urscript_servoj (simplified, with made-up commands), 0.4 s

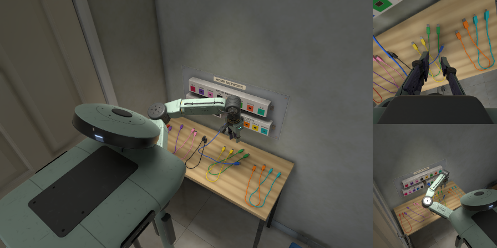R joints -43 107 75 106 -101 -94 -42, 715 -108 208, 19 -2 -98, -40 -92 -6, 27. Torso joints 588. Base. Camera -167 -499 1123, 59 48 -65, 59 -81 -6
servoj([-0.7506, 1.8637, 1.3059, 1.8520, -1.7555, -1.6397, -0.7353])
rq_move(197)
set_torso([0.588])
set_base([0.000, 0.000, 0.0000])

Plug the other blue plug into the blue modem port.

servoj([-0.7472, 1.6925, 1.4089, 1.8961, -1.6760, -1.5547, -0.3714])
